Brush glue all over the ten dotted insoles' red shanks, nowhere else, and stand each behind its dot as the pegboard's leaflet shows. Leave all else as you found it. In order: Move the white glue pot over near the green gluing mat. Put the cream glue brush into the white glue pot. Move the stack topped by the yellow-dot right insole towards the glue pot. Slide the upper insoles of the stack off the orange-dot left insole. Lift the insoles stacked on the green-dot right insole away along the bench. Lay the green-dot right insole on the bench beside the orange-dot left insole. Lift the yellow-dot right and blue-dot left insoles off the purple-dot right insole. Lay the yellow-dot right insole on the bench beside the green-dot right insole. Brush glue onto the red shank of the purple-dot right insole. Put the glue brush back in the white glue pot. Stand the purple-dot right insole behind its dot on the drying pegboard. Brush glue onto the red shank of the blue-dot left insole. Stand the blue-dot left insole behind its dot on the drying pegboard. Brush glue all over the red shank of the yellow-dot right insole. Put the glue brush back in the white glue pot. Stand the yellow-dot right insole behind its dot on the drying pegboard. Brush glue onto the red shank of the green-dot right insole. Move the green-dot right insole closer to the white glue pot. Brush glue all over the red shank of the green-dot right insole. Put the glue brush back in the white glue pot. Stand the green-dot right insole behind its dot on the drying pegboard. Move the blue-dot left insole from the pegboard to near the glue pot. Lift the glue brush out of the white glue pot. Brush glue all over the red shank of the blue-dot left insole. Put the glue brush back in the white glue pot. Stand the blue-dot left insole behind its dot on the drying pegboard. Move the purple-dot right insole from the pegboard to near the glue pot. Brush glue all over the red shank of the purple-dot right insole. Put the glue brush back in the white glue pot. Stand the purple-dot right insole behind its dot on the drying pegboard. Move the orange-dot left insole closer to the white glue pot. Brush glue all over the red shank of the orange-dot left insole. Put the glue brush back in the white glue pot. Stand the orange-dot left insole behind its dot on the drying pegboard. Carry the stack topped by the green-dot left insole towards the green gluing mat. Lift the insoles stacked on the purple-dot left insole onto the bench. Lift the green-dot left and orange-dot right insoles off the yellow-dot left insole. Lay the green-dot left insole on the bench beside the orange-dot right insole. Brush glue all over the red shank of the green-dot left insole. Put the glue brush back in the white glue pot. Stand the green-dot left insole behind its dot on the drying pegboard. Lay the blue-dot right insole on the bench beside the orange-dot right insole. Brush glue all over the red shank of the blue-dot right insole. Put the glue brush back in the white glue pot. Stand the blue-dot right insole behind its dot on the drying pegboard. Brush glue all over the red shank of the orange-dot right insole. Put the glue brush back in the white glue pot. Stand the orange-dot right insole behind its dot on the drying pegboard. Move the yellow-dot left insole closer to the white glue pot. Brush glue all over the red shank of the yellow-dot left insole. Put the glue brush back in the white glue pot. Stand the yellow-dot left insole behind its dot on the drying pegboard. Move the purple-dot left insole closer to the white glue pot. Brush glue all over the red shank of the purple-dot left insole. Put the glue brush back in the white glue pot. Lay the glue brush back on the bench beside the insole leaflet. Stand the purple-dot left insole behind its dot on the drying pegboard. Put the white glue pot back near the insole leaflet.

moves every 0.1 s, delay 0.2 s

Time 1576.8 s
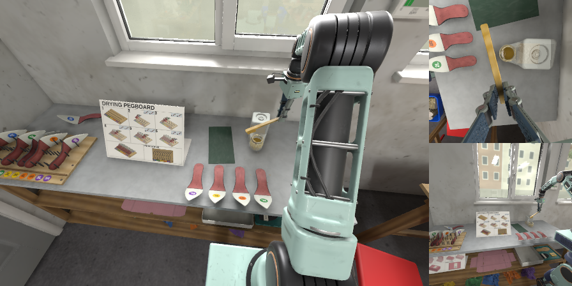C549 R576629398502600500493500600013e551531318 E506549

hold
R500500500500500499500
R499500502500500495500
R498500505501500490500
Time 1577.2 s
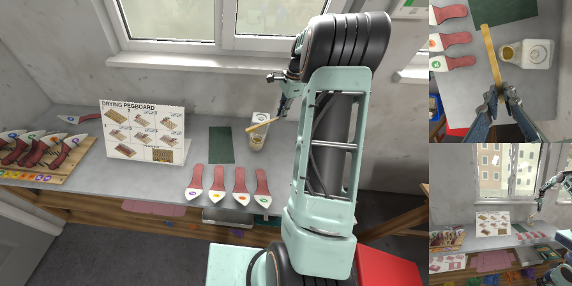C549 R576630398502600500493500600013e551531318 E506549

R495500507501500486500
R495499508501500482500
R496500509501500481500
R496501509501500481500
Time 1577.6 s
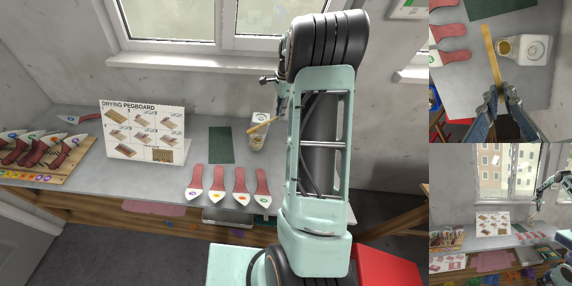C549 R575629400519598501493500600013e545531318 E506549

R496500509501501481500
R496499509501501481500
R496499509501500481500
R496500509501500482500
